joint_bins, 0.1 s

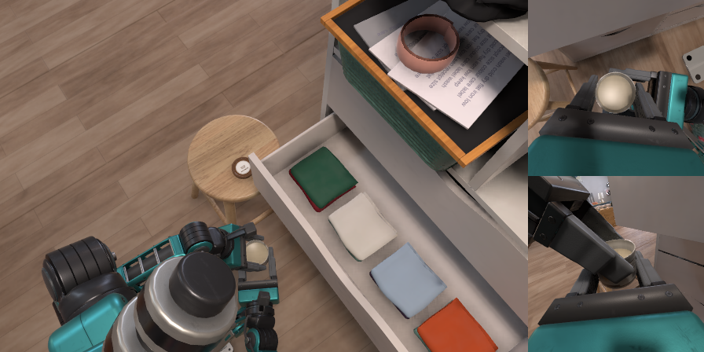R joints 14 9 -78 76 -118 -19 -43, 324 184 583, 51 85 -9, 86 -52 0, 62. L joints -26 10 -2 130 -158 71 -23, 326 178 607, 49 -29 -82, -51 -86 0, 63. Torso joints 38. Camera 245 -85 1721, 17 35 -92, 82 -57 -6

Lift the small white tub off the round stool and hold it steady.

128 128 128 128 128 128 128 141 128 128 128 128 128 128 128 221 128
